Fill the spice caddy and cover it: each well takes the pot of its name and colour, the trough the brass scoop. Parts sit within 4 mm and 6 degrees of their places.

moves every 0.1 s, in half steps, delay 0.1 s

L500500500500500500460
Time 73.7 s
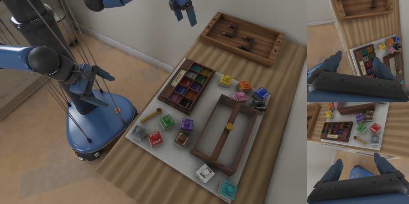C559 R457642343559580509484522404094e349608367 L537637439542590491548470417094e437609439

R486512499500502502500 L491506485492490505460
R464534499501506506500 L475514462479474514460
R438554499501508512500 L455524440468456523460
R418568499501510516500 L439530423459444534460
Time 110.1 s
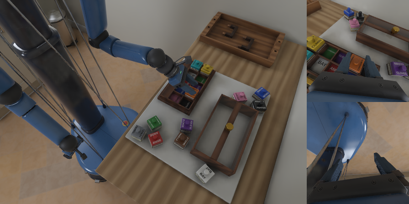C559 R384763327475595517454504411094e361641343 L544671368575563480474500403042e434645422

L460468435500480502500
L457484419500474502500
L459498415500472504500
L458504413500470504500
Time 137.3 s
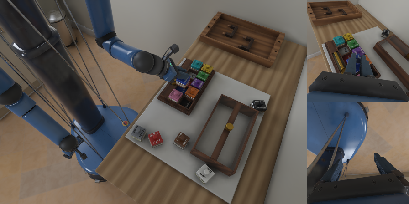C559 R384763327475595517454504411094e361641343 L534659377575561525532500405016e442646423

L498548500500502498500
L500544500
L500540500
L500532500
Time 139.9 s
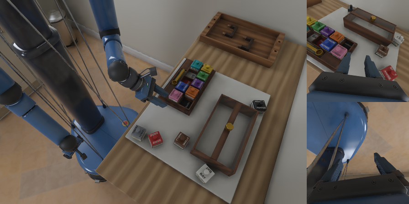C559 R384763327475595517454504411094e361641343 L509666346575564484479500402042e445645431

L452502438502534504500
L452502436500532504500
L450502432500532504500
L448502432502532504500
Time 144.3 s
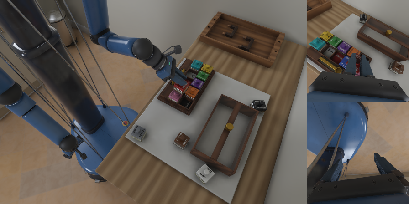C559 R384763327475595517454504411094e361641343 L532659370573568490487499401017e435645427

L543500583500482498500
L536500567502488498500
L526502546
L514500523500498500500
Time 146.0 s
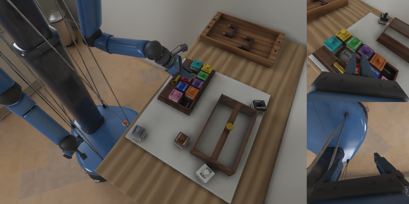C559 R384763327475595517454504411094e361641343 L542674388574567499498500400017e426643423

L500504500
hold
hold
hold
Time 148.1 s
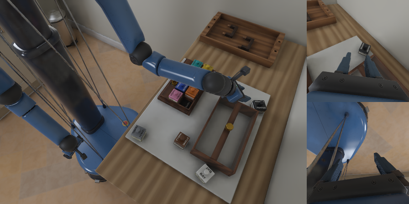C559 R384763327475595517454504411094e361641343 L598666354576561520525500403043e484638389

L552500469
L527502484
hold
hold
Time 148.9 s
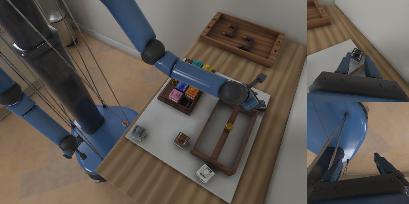C559 R384763327476595517454504411094e361641343 L610669350576561523529500404043e498628380

L543534514
L533530511
L523522506498500500460
L512514503498500500460
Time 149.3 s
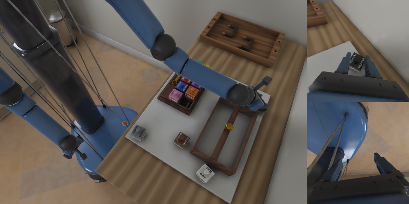C559 R384763327475595517454504411094e361641343 L619676352576561523529500404043e507621378

L506510503500500500460
hold
L502500500500500500473
hold
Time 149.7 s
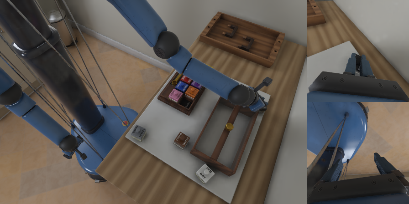C559 R384763327475595517454504411094e361641343 L620678353576561523529500404017e509617378

hold
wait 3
L500476500
L498450500
L490428501500502500500
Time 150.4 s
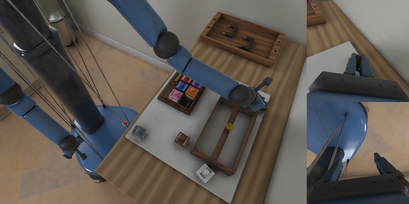C559 R384763327475595517454504411094e361641343 L620676353576561523529500404016e509618378

L476418502500504500500
L448432504500508498500
L422456507500514498500
L408480506502516500500
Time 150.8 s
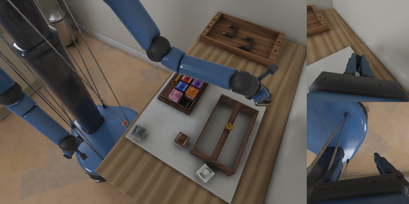C559 R384763327475595517454504411094e361641343 L614660353577561520525499403016e500627382

L402494504502518500500
L402502506500520500500
L402502506500520500500
L402502504500520500500
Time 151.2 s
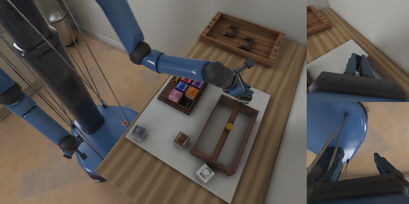C559 R384763327475595517454504411094e361641343 L593657354579561509511500401016e482640392

L402504506500522500500
L402504506500522500500
L402504504500520500500
L402504504500520500500
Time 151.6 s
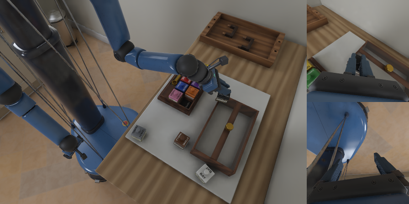C559 R384763327475595517454504411094e361641343 L571657355579561496495500400016e463646403

L402506506500518500500
L404506506500516500500
L410504506500514500500
L428502504500508500500
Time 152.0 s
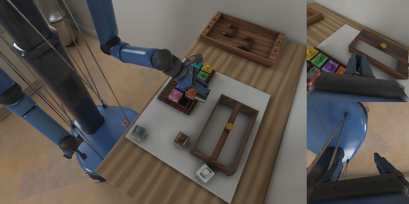C559 R384763327475595517454504411094e361641343 L550658356578561485481500402016e447647415

L450504502500504500500
L474504500
hold
hold
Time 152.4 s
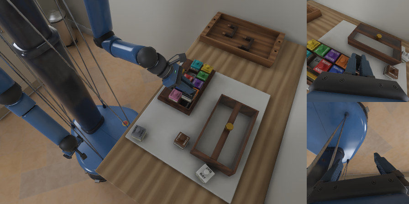C559 R384763327476595517454504411094e361641343 L538658357577561481477500403016e440646423

hold
hold
L498522500
L496542500
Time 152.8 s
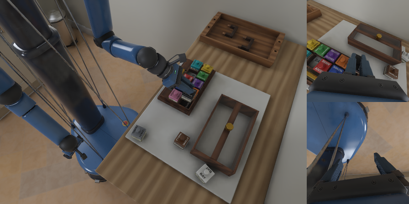C559 R384763327475595517454504411094e361641343 L538659357577561482477500403016e440646423

L498548502
L500546500
L500540500
L498534500
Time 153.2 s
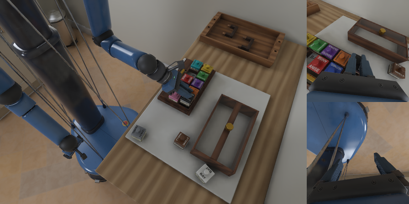C559 R384763327475595517454504411094e361641343 L538669357577561482477500403016e438646425

L498526500
L500518500500500500526
L500510502
L500504500
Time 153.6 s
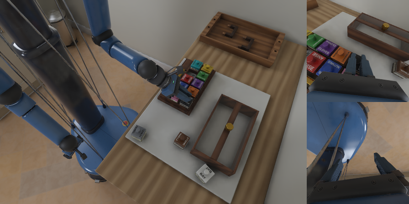C559 R384763327475595517454504411094e361641343 L537675357577561482477500403016e438645426

hold
hold
hold
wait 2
L494470497
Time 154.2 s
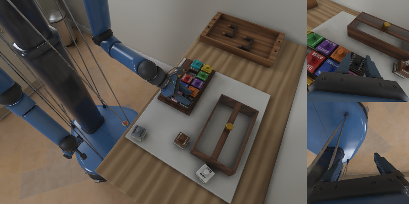C559 R384763327475595517454504411094e361641343 L537675357577561482477500403042e438645426

L489444485
L490450451
L493468418502498502500
L495486400
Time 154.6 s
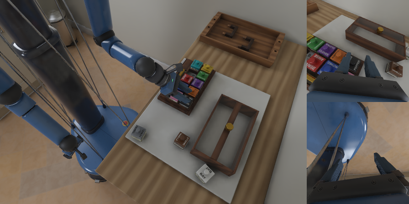C559 R384763327476595517454504411094e361641343 L536667352577561482477500403042e441646424

L497498394500498502500
L497502394500496500500
L497502396500496500500
L495502398
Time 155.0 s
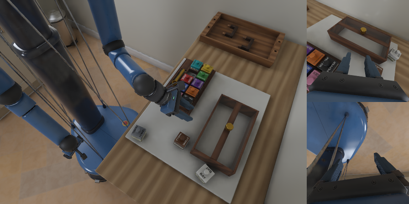C559 R384763327475595517454504411094e361641343 L535665329577561484480501402042e453647407

L495500396500498502500
L497502396
L497502396498498502500
L497502398498498502500
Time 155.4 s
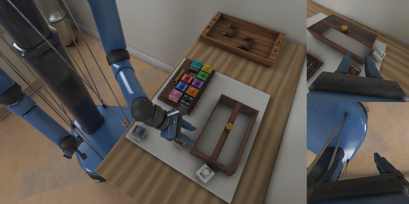C559 R384763327475595517454504411094e361641343 L535666306577562486482501402042e461644387

L498500402500498500500
L495500420
L497500442
L497500470
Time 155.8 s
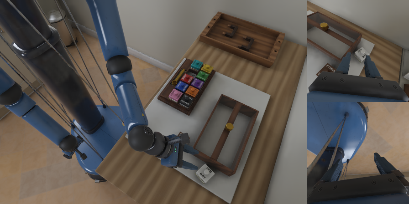C559 R384763327475595517454504411094e361641343 L534666285578562488484501401042e465635368

hold
hold
hold
L524516498
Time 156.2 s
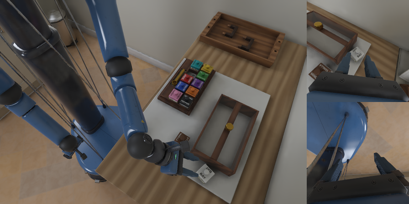C559 R384763327475595517454504411094e361641343 L534666281577562487483501401042e465633365

L545530492498498502500
L551536492
L548534494
L536530495
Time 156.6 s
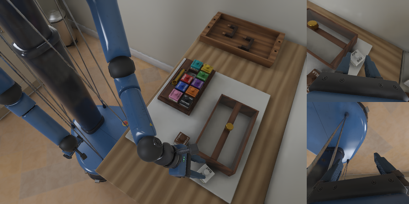C559 R384763327476595517454504411094e361641343 L542672279577563488484500401042e469631362

L524522496500502500460
L514514499500500500460
L508508499500500500460
hold
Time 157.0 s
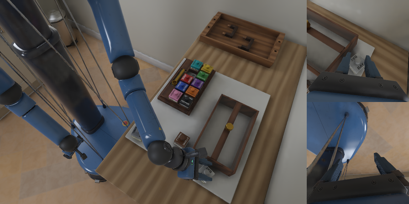C559 R384763327475595517454504411094e361641343 L548677279577563488484500401041e473628359

L500502500500500500473
hold
hold
hold
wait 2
